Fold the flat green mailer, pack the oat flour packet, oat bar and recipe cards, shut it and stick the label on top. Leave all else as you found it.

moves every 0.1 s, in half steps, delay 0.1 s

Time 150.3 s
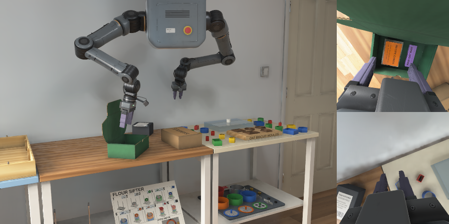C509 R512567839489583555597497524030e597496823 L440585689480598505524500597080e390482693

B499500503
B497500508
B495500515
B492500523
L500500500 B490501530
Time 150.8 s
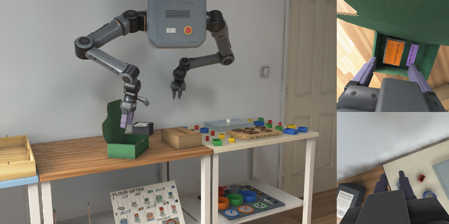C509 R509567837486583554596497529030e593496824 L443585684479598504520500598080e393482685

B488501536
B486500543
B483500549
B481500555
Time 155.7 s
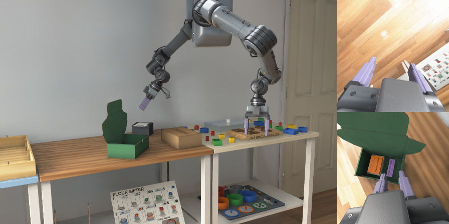C509 R460567716444583496489497599030e487496797 L598585624492598481407500538080e587482575

E432500
E462500
hold
hold
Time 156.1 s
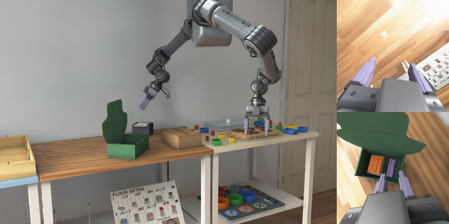C509 R460567716444583496489497599030e487496797 L598585624492598481407500538080e587482575

hold
hold
hold
hold
R488474474506480492526 L457492509499520498476
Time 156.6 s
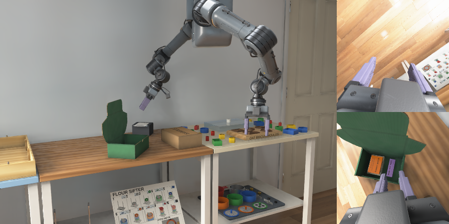C509 R460567715445584496487496599030e487496797 L597585624492598481408501540080e587482575

R477448453512462484500e495528449 L412486520499542496500
R472452471515454479500e456474465 L387484521499550496500
R474470504516452478500e437422506 L385482526500554494500e477510492
R480494546516450478500e456404549 L381482529500556494500e482508497
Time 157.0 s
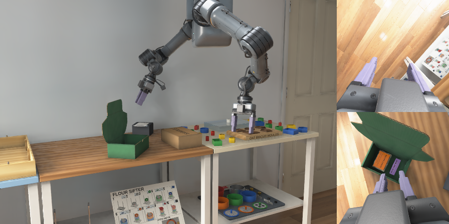C509 R454558712461592489453491588053e480492792 L573581629489598484430504572056e582484572

R488516577516448476500e491420576 L383480527498556494500e484516501
R489528595516448476500e517448576 L383480527498556494500e490520507
R488532598516450476500e523466562 L383482527498556494500
R473528583516450476500e507472531 L384482525499556496500
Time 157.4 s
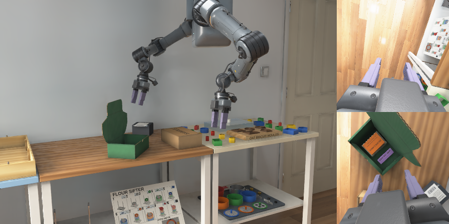C509 R452563729480597489425492565056e482479807 L550577634488598487462507592056e578489574

R453520566514448477500e485474498 L380482526501556496500
R439512541513454479500 L394484522498550494500
R435506522514462483500 L410488519499542496500e476528511
R435502511512466486500e449466436 L421490522501538496500e525516526
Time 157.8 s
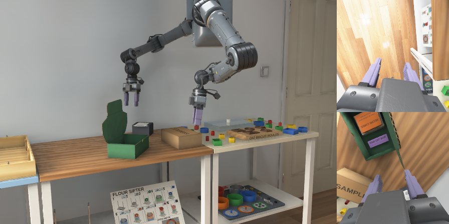C509 R440566740499600496406500535056e476474802 L526574640488599492499508600056e570497576

R454502506507476489500e460466451 L411490516499542496500e560538568
R481498506503490497500 L394490524499550496500e547566599
R499500504 L386490524498554494500
L381488521498556494500
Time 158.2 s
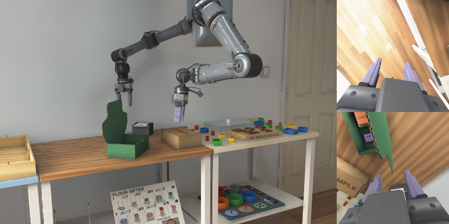C509 R434566741503600499403504525056e471469796 L504572644490599495535508593056e576510594

L379490522499556496500
L380492524501556496500
L380490524498556494500
L380490524498556494500
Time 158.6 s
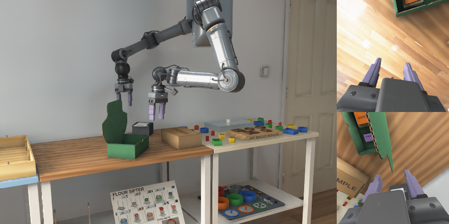C509 R434566741503600499403503525056e471469796 L477570650493600499571506570056e560525614

L381490521499554496500
L382492523501554496500
L382490523498556494500
L380490524498556494500
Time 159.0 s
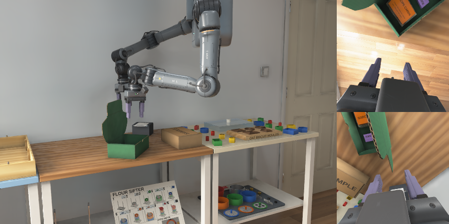C509 R433566741503600499403503525056e471470796 L447567655498600500596502529056e536529630

L380492526499554496500
L383494529499554496500
L385496533499556496500
L386500537499554496500
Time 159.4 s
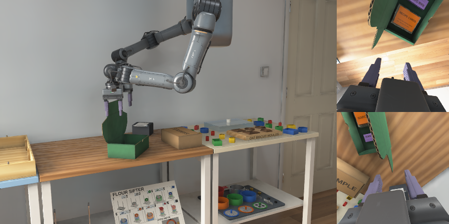C509 R434566741503600499403503525056e471470796 L424566661502600500600498492056e511523642

L421502528499538498500
L468500512
hold
hold
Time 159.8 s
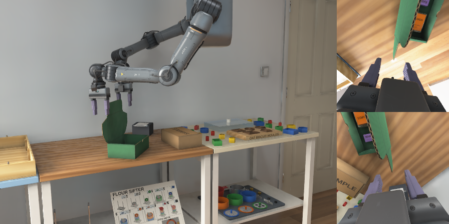C509 R434566741503600499403503525056e471470796 L414566665503600499597496475056e500517646

hold
L500500500500500500500
R499508498500500500474 L502510499500500500474
R501530496 L502532501
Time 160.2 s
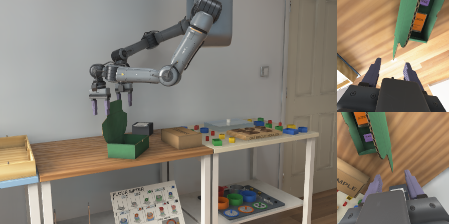C509 R433567741503600499403503525056e471470796 L414567665503600499597497475056e501517646

R504552493 L506552505
R504560493 L508560506
R502552493501500502500 L506552505501500502500
R501528496 L502528501
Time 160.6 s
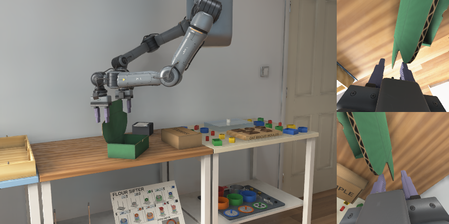C509 R434579739503600499403503525030e471476792 L416579666503600499597497475030e502518647

hold
hold
R501500502500500500470 L500500500500500500470
hold
hold
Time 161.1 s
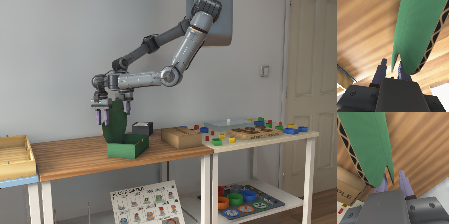C509 R434580739503600499403503525030e471477791 L416580666503600499597497475030e502518647

hold
hold
hold
hold
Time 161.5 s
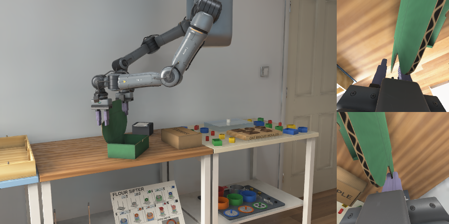C509 R434580739503600499403503525002e471477791 L416580666503600499597497475023e502518647

hold
hold
hold
hold
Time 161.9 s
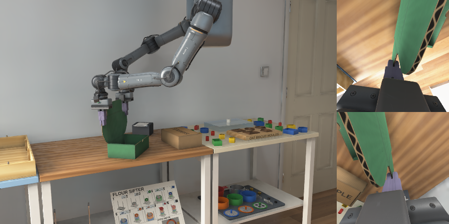C509 R434580739502600499403503525002e471477791 L415580666503600499597497475002e502518647

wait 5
Le495500491
hold
Le491496492
hold
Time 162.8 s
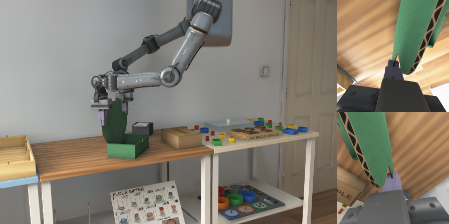C509 R434580739503600500403503525002e471477791 L416580666503600499597497475002e501518645

R501500498500504500500 L502500499500496500500e492496494
R510500493501524502500 L511500503501476502500e509506495
R519500486501544504500 L522500504501456504500
R523500480500554506500 L530500508502446506500
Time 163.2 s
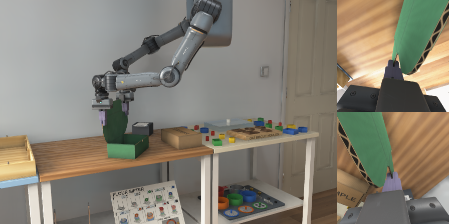C509 R437580738500600500411500546002e473478793 L418580666500600500600500498002e504519644

R520502477500556506500 L528502510504444505500
R520502475498556507500 L527502513504444507500
R519502473498556509500 L527502513504446507500
R519502473497554509500e508516498 L529504514506446507500
